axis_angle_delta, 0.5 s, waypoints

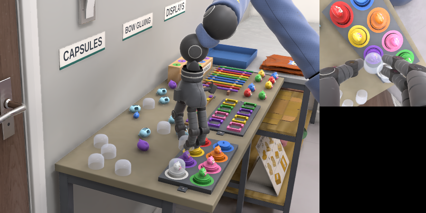R 574 -496 870, 1 0 -100, 34 94 0, 36, tips 0 -30 176, 15 29 178, -15 28 178. Base. Camera 1520 265 1452, -68 -63 -37, -69 72 5

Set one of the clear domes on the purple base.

position: 0.0 0.1 -1.6; rotation: 0.87 0.48 -0.13 0.2; gripper: 2.2; thumb: 0.0 0.6 -0.2; index: 0.0 -0.5 -0.1; middle: 0.0 -0.5 -0.1
base: 0.0 0.0 0.0
